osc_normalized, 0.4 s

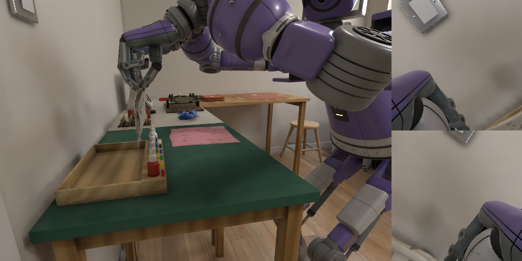R 655 -133 235, 30 -3 -95, 95 -10 30, 0, tips 16 27 123, 22 43 123, 6 41 123, -10 43 56. L 675 55 237, 29 -3 -96, -95 10 -30, 0, tips 16 -29 123, 22 -43 123, 5 -42 122, -10 -43 56. Base. Camera 677 544 259, -26 -93 -26, -96 28 -3

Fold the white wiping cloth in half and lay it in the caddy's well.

[0.088, -0.005, -0.193, -0.008, -0.051, -0.001, 0.99, 0.000, 0.000, 0.000, 0.000, 0.000, 0.000, 0.000, 0.000, 0.000, 0.000, 0.000, 0.000, 0.087, -0.005, -0.195, -0.003, -0.049, 0.000, 0.99, 0.000, 0.000, 0.000, 0.000, 0.000, 0.000, 0.000, 0.000, 0.000, 0.000, 0.000, 0.000, 0.000, 0.000, 0.000]
